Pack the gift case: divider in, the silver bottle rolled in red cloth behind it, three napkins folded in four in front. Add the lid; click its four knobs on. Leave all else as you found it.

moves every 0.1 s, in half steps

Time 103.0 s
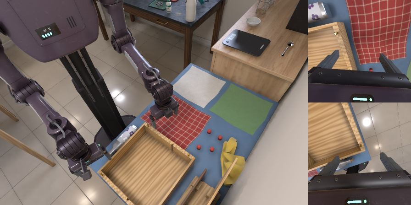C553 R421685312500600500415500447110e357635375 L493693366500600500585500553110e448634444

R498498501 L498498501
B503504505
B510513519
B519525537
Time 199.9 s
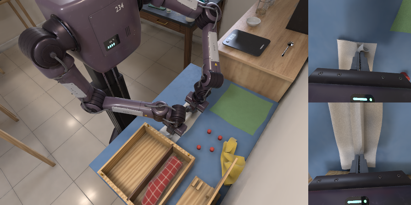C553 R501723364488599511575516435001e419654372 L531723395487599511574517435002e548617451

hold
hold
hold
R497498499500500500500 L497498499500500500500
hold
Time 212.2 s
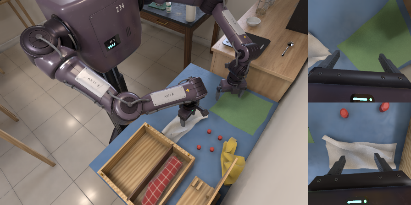C553 R522712376500600500434500425077e463619336 L577706402500600501600500506107e552606464

R456478524500500500466e493494483
R463482521e494498490
R477490512e496500495
R489496504
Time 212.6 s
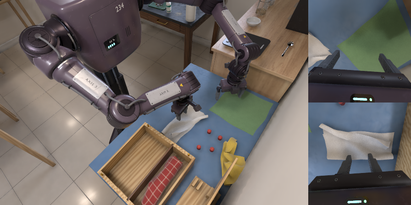C553 R514708380501600500434500425044e461619333 L577705402500600501600500506107e552606464

R496498501
hold
hold
R493500499502496499500 L491498499499502498500
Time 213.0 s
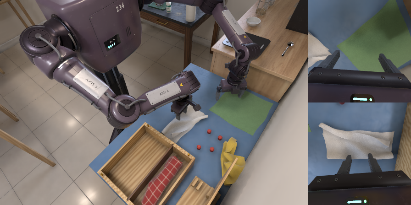C553 R514708381500600500434500425043e462619333 L577706401500600501600500506107e552606464

R490500497500490500500 L487498499499506498494
R487500494500480500500 L478500498500512500500
R484498493500472500497 L470502499500516500489
R482500492500468500500 L465502499500518500500
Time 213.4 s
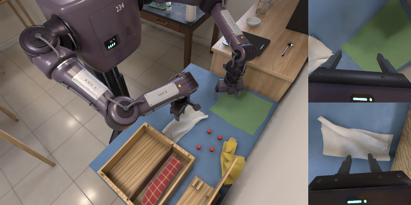C553 R512708380500600500445500416043e460618330 L573706401501600501600499497096e552606465

R479500491500468500500 L465502499500520500494
R479500491500468500500 L465502499500520500500
R480500493500466500500 L464500497500520500494
R481502490500466500500 L464500497500520500500
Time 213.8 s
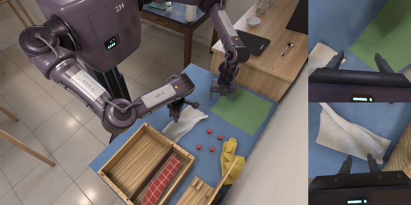C553 R509709378500600500465500406040e459617327 L566707401500600501599500484084e551606466

R481500490500468500497e498486486 L465502499500520500495
R481500490500468500500e498484486 L465502499500520500500
R479500491500466500500e497488486 L464502497500520500494
R480500493500466500500 L464502497500520500500
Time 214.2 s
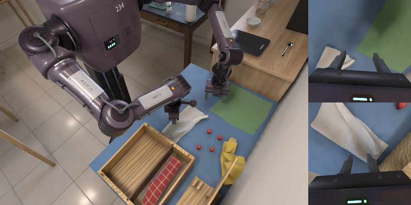C553 R504709376500600500494500400037e458614324 L558708400501600500594500467073e551606467

R480500493500468500500 L462502498500518500495
R482502492500468500500 L463504500502518499500
R484504492500466500497 L459506499502516499496
R484506493502466499500 L456508498500514500500
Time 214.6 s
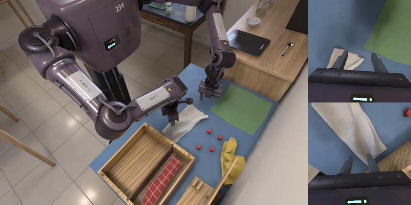C553 R501710374500600500520500402037e457613321 L550709400501600501589500454064e551608466

R483508494500468500500 L457508500500514500496
R483508494500468500500 L455510501500512500500
R484508493500468500500 L453510502500512500496
R484508493500468500500e501488493 L453510502500512500500
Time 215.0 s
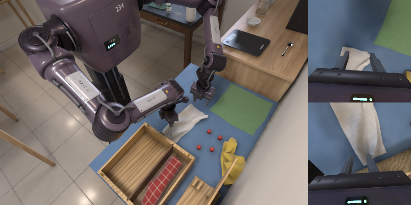C553 R498712373500600500544500410034e456612320 L540711400501600501584500445056e550610466

R484508493499466498500e505486496 L454510499500512500496
R484508493499466498500 L455510501500512500500
R485510495502468499497 L455510501500512500497
R487512494500472500500 L461514500500512500500
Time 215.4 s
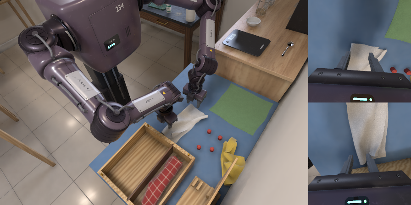C553 R495714372500600500564500423034e456609318 L532714400501600501579500439049e549612464

R490516496500476500500 L468518500500510500500
R492522497500484500500 L479524502e499508487
R496528500 L489528500500502500500
R496530500500498500500 L496530500
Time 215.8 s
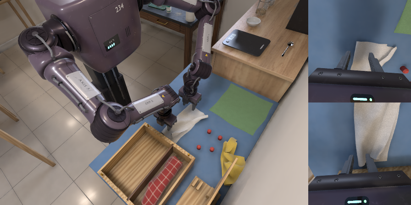C553 R493719371500600500575500434031e456611319 L526719400501600501575500434049e548615462

R496528500 L496528501
R496522501 L496522501
R498512501 L497512499
R497506499 L497504499
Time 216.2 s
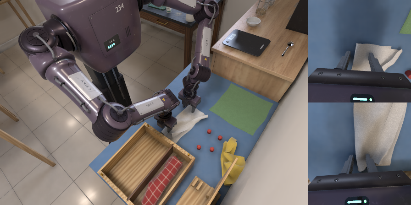C553 R493724371500600500575500434031e456614321 L526725400501600501575500434049e547617461

hold
hold
hold
L498500501
L498500501500500500497
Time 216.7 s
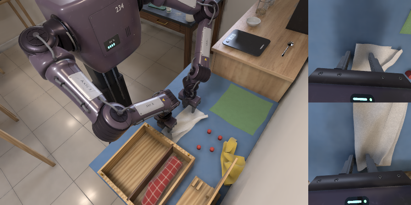C553 R493725371500600500575500434031e456614321 L526725400501600501575500434049e547617461

L498500501500500500497
R497498499500500500495 L498500501
L496500501500500500491
R498498501500500500490 L496500501500500500484
hold
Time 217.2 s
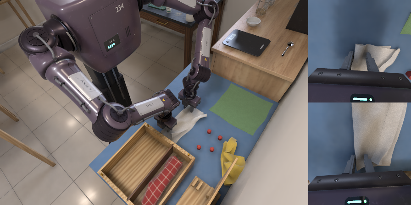C553 R493725371500600500575500434022e456614321 L526725401500600501575500434033e547617461

R498500501500500500495 L494498502500500500492
hold
R496498500501500497495 L496500501500500500493
L496500501
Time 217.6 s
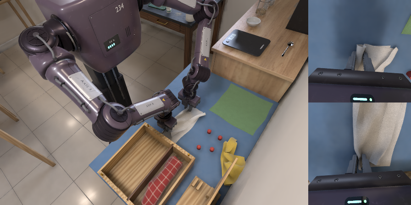C553 R493725371500600500575500434012e456614321 L526725401500600501575500434018e547617461

R497500499500500500497 L494498502500500500493
L494498502
R498498501500500500496 L496500501500500500495
L496500501
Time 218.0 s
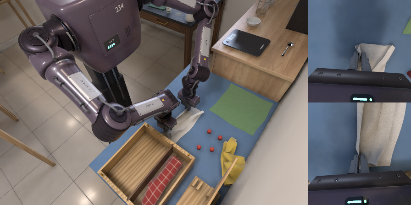C553 R493725371500600500575500434005e456614321 L525725401500600501575500434008e547617462

R497500499 L496500501
R497500499500500500495 L498500501500500500495
R497500499 L498500501
hold
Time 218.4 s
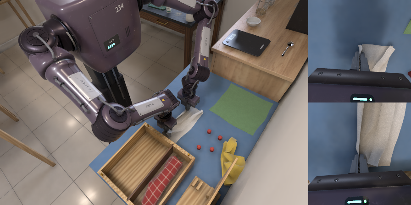C553 R493725371500600501575500434002e456614321 L525725402500600501575501434002e547617462

L496498501
hold
hold
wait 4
R496494501 L497492503
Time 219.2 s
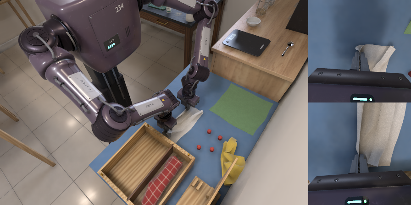C553 R493725371500600501575500434002e456614321 L524725402500600501575501434002e547617462

R493484503 L493482505
R490470506e503482492 L490468508
R487460510 L486458512
R485454510 L481454516
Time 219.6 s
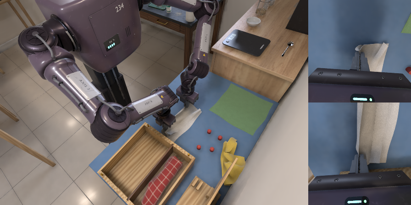C553 R492719372500600501575500434002e456611319 L523719403500600500575500434002e548615465

R482454514 L480452519
R477456518 L476454520
R474458521 L472458522
R472460522 L469460525
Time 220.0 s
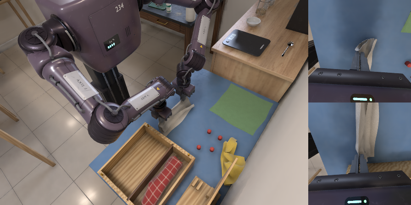C553 R487709376500600501575500434002e456608317 L518709408500600500575500434002e548611470

R470462523 L467460526
R471462525 L467462526
R471462525e512484504 L467462526
R473462524e522470506 L469464525
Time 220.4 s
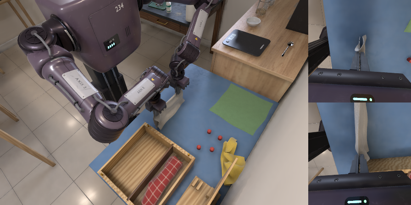C553 R482700382501600501575500434002e457605317 L511700414500600500575500434002e548609473

R476466520e525464507 L470466523
R480476515 L477474518
R487484510 L485484510
R491492506 L493492503
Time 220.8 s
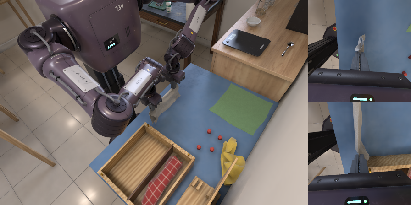C553 R478695385500600500575500434002e460600318 L507695418500600501575500434002e548607475

R496496501
hold
hold
hold
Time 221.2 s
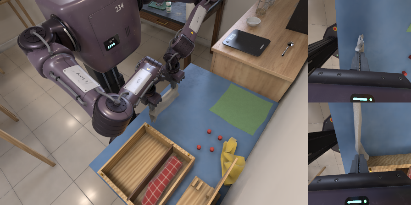C553 R478694385500600501575500434002e461600318 L506694418500600501575501434002e549607475

hold
hold
hold
hold
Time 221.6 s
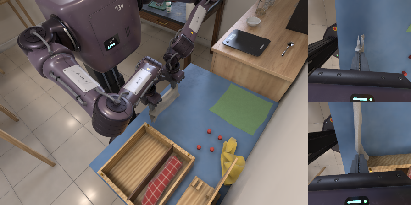C553 R478694385500600501575500434002e461600318 L506694418500600501575501434002e549607475

hold
hold
hold
hold
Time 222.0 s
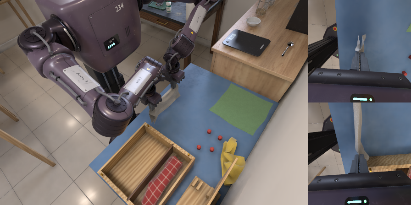C553 R478694385500600501575500434002e461600318 L506694418500600501575501434002e549607475

hold
hold
hold
hold
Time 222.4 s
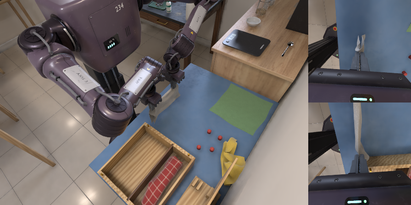C553 R478694385500600501575500434002e461600318 L506694418500600501575501434002e549607475

R504500494 L504500494
R514500486 L514500486
R528500474 L526500474e511486480
R539502463 L540500465e516478470
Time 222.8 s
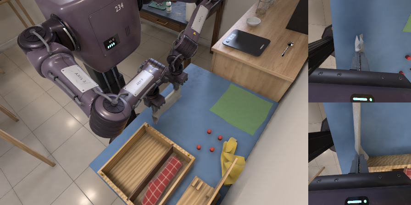C553 R483695381500600501575500434002e460599317 L511695414500600501575500434002e550606473

R543502457 L546500458e514482471
R547502457 L546502458
R547502457 L546502458
R547502457 L547502457
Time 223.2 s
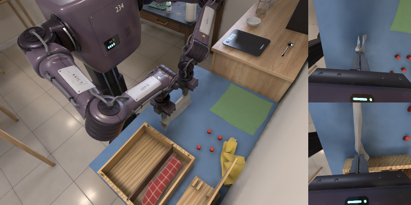C553 R492695372500600501575501434002e458597314 L521695405500600501575501434002e552604467

R547502457 L549500456
R547502457e504486500 L547500457
R547502457 L547502457
R546502458 L547502457
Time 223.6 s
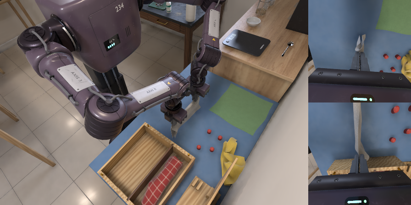C553 R504696363500600501575501434002e458594314 L532696395500600501575501434002e553604461

R546502460 L544504459
R543506461 L541506462
R532512468 L533512469499500498500
R521518478499500498500 L523516478
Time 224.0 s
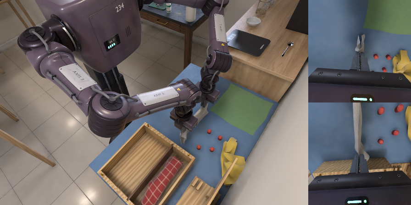C553 R513698354500600501575501434002e460594315 L542698387500600501575501434002e553604455

R504520494497500497500 L504518494499500496500
R489518509496500495500 L489518509495500493500
R476516520494500491500 L476516520493500492500
R467514524492500490500e497508499 L469514525493500492500
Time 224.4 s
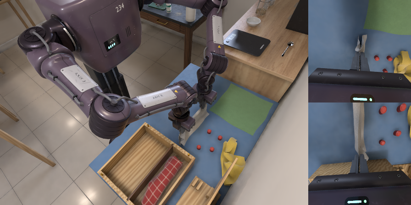C553 R511703356505600497575494434002e460597316 L540703389505600497575495434002e553606457

R467516526492500490500e498508501 L467516526492500490500
R471516525491500489500e500512504 L470518523489500489500
R472518522488500487500 L472516522488500487500
R472518522488500486500 L472516522488500486500
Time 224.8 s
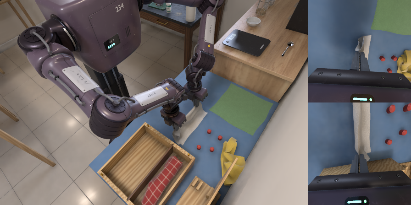C553 R505707362513598489574483435002e460599317 L534707394513599489574483435002e551608465

R472516522488500486500 L474518521488500486500
R473518519488500486500 L474518521488500486500
R477518518488500486500 L475518519486500486500
R477518518488500486500 L477518518486500486500
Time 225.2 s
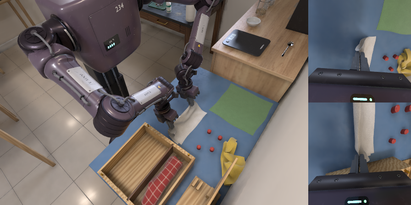C553 R501711365523595481572470437002e460604320 L529711398523596481571470437002e549609472

R477520518488500486500 L477518518488500486500
R475520519488500486500 L476518516488500486500
R478520515486500486500e511528532 L478518515485500484500
R480520515486500486500e510530535 L480518515485500484500
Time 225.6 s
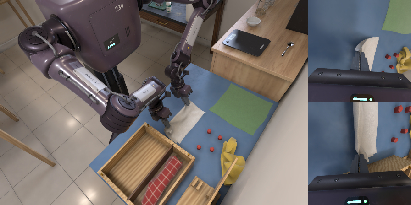C553 R496715369533590471568456441002e462611326 L524715402533590472568457440002e547610475

R481520516488500486500e503536533 L483520516488500486500e498522475
R478520515488500486500e498538533 L483520516488500486500e491534473
R478520515488500486500 L480518515486500486500e483544474
R481518516488500487500e485544528 L482516514488500486500e480548476
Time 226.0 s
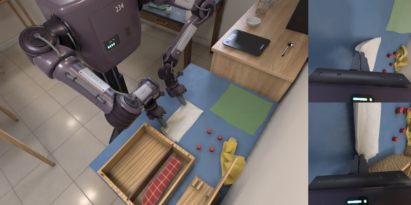C553 R492721374543582462562443446002e462619333 L520721406542583463562444445002e545617470

R484514513492500490500e480536515 L486512512491500489500e478540483
R488508507495500493500e483522507 L491508506493500492500e484526492
L494504502e490514497
hold
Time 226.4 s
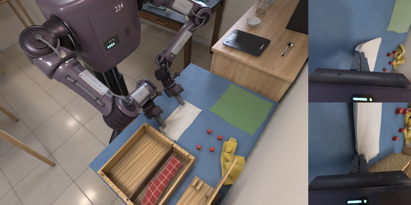C553 R490722375546579460559439448002e458625336 L519723408546579460559439447002e542623467

hold
hold
hold
R496500501500500500516 L497498499500500500516
hold
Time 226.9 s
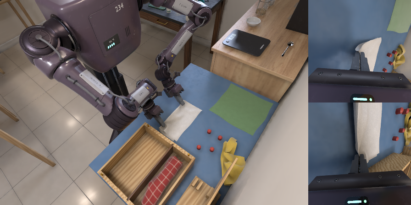C553 R490723375546579460559439448002e458625336 L519722408546579460559439447002e542623467

hold
R497498499 L498498501
hold
hold
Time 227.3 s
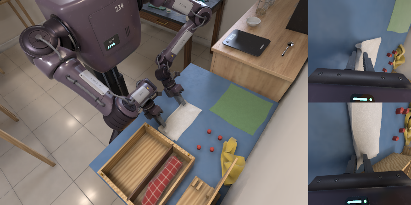C553 R490722375546579460559439448018e458625336 L519722408546579460559439447018e542623468

R496498501 L496496501
R494492502 L494492502
R490486506 L490486506e496500517
R484478513503502501500 L485476510503498501500e491498532
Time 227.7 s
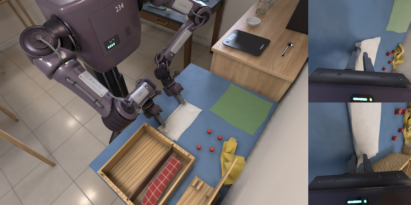C553 R489720376546579460560439447018e457626335 L518720409546580460559439447018e542623469

R483470516506502504504e463524483 L483468516504498505507e492488540
R485466517507502508500e449528475 L487466516506498509500e500476548
R492466512511506511509e443530478 L494468513507496512515e505464554
R499470509516508513500e448524482 L504472511511496517500e507446560
